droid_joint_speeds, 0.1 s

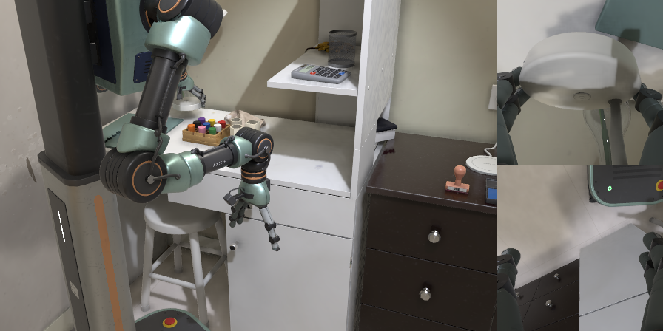R joints -40 9 128 7 -88 -85, 204 -259 763, 0 0 -100, 0 100 0, 126, tips 0 -75 146, 12 74 147, -12 74 147. L joints 11 33 77 12 -64 -49, 558 556 820, 40 36 -84, -69 72 -1, 108, tips 0 63 147, 12 -62 147, -12 -62 147. Torso joints 749. Base. Camera -497 -1093 1462, 57 70 -43, 77 -64 -2

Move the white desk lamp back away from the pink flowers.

[-0.01, 0.00, 0.01, 0.00, 0.01, 0.00, 0.00, 0.000, 0.000, 0.000, 0.000, 0.000, 0.000, 0.000, 0.000, 0.000, -0.04, 0.01, 0.07, -0.06, -0.05, 0.09, 0.26, 0.000, 0.000, 0.000, 0.000, 0.000, 0.000, 0.000, 0.000, 0.000, 0.000, 0.000, 0.000, 0.00]
